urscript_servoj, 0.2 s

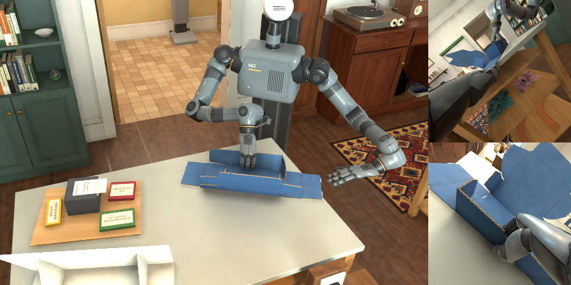R joints 41 21 -52 112 22 -93 52, 516 52 818, -6 -2 -100, 95 32 -6, 0, tips 17 39 123, 24 53 123, 6 52 124, -13 49 119. L joints -11 42 30 98 100 -89 -71, 424 444 750, 20 -31 -93, -48 80 -37, 25, tips 58 -103 74, 33 -140 100, 6 -150 105, -22 -143 99. Torso joints 529. Base. Camera 1755 355 1829, -76 -28 -58, -36 93 1
servoj([0.7227, 0.3684, -0.9032, 1.9619, 0.3826, -1.6210, 0.9072]) # right
rq_move(255) # right
set_thumb([0.017, 0.039, 0.123]) # right
set_index([0.024, 0.053, 0.123]) # right
set_middle([0.006, 0.052, 0.124]) # right
set_ring([-0.013, 0.049, 0.119]) # right
servoj([-0.1908, 0.7299, 0.5270, 1.7112, 1.7510, -1.5473, -1.2392]) # left
rq_move(187) # left
set_thumb([0.058, -0.103, 0.074]) # left
set_index([0.033, -0.140, 0.100]) # left
set_middle([0.006, -0.150, 0.105]) # left
set_ring([-0.022, -0.143, 0.099]) # left
set_torso([0.529])
set_base([0.000, 0.000, 0.0000])

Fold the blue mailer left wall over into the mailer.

servoj([0.7161, 0.3683, -0.9100, 1.9468, 0.3871, -1.6136, 0.9061]) # right
set_thumb([0.022, 0.074, 0.104]) # right
set_index([0.023, 0.036, 0.115]) # right
set_middle([0.006, 0.042, 0.118]) # right
set_ring([-0.013, 0.047, 0.118]) # right
servoj([-0.2146, 0.7084, 0.4897, 1.7455, 1.7301, -1.4985, -1.2349]) # left
set_thumb([0.059, -0.103, 0.074]) # left
set_index([0.033, -0.143, 0.096]) # left
set_middle([0.006, -0.153, 0.101]) # left
set_ring([-0.022, -0.146, 0.095]) # left
set_torso([0.528])
set_base([0.000, 0.000, -0.0003])
